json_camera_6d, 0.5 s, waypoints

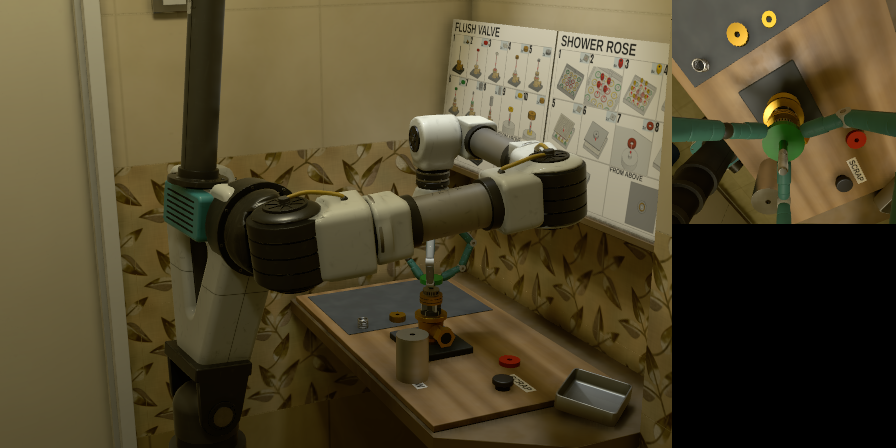R 176 127 1754, 2 96 28, 79 16 -60, 35, tips 0 -24 166, 21 12 167, -21 12 167. Camera 727, -2 -96 -27
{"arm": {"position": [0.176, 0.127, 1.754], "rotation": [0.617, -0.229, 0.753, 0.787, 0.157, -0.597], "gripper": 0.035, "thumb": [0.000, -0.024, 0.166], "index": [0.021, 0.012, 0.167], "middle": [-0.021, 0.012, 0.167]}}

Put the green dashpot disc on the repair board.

{"arm": {"position": [0.177, 0.054, 1.732], "rotation": [0.617, -0.228, 0.753, 0.787, 0.156, -0.597], "gripper": 0.021, "thumb": [0.000, -0.018, 0.164], "index": [0.014, 0.008, 0.163], "middle": [-0.014, 0.008, 0.163]}}
